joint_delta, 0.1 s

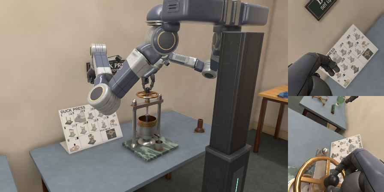R joints 38 53 -69 83 73 -73 -39, 511 -83 398, 0 0 -100, 31 95 0, 11, tips 14 28 124, 16 64 126, 7 45 62, -10 43 56, -22 42 51. L joints 66 47 -67 106 47 -80 3, 498 262 448, 1 0 -100, -96 29 -1, 54, tips 15 -12 124, 24 -82 125, 6 -81 125, -10 -40 66, -21 -39 59. Torso joints 835. Base. Camera -518 770 740, 75 -60 -28, -62 -78 2

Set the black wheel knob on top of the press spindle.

R533443473612286533821489t503522493i503478491m500499501r500500500l501499501 L500500500500500500500499t500501500i500500500m500499500r500500499l500500500 B500500500
